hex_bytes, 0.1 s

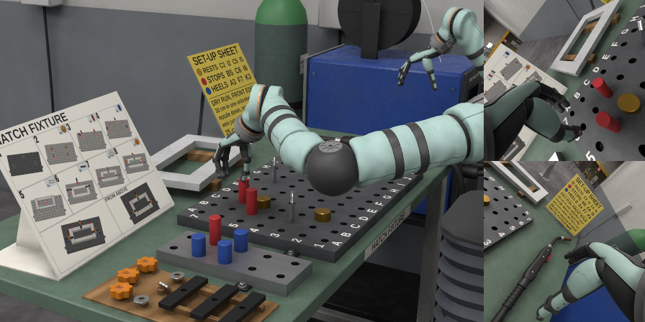R 486 434 1977, 0 100 0, -82 0 57, 81, tips 13 -10 103, 18 89 104, 3 90 105. L -16 527 1491, 0 100 1, 76 0 -65, 36, tips 13 -15 105, 18 -64 106, 3 -63 105. Base. Camera 623, 0 32 95, 100 0 0

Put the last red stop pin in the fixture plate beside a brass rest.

80080080080080080000080080080080080080080080080071585F8008078017288BA800800800800800800800800800800800800
